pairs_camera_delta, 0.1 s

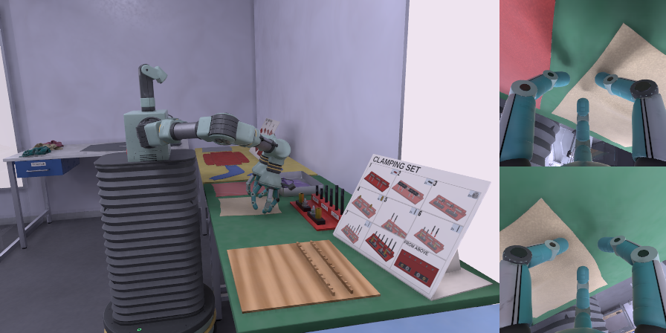R 55 167 1461, -25 97 5, -76 -17 -63, 44, tips 0 -29 146, 26 15 146, -26 16 147. L 25 120 1690, -29 92 27, 86 38 -34, 38, tips 0 26 146, 24 -14 146, -23 -13 146. Base. Camera 486, -3 -98 -20

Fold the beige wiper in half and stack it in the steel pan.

R: position x=+0 y=-2 z=-1 rotation rx=-0.3 ry=+0.1 rz=+0.0 grip=+12 thumb thumb_x=+0 thumb_y=-15 thumb_z=+3 index index_x=+1 index_y=+1 index_z=+0 middle middle_x=-2 middle_y=+1 middle_z=+0 | L: position x=+1 y=-2 z=+2 rotation rx=+0.4 ry=-0.4 rz=-0.2 grip=+16 thumb thumb_x=+0 thumb_y=+17 thumb_z=+2 index index_x=+4 index_y=-2 index_z=+0 middle middle_x=-4 middle_y=-3 middle_z=+0 | base forward=+0 left=+0 turn_left=+0.0
